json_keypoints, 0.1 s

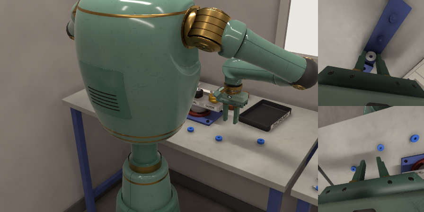R 297 -195 111, 0 0 -100, 0 100 0, 32. L 367 371 27, 1 0 -100, 97 26 1, 28. Base. Camera -816 -722 798, 70 55 -46, 61 -79 -3
{"right": {"points": [297.1, -195.5, 230.6, 296.8, -221.2, 110.6, 296.6, -169.7, 110.6]}, "left": {"points": [366.2, 370.2, 147.3, 390.6, 376.8, 27.5, 344.0, 364.3, 27.0]}, "base": [0.0, 0.0, 0.000]}

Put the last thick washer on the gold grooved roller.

{"right": {"points": [296.9, -195.3, 230.6, 296.7, -221.2, 110.6, 296.6, -169.6, 110.6]}, "left": {"points": [366.3, 369.2, 149.9, 377.2, 372.2, 30.0, 357.7, 367.0, 29.8]}}
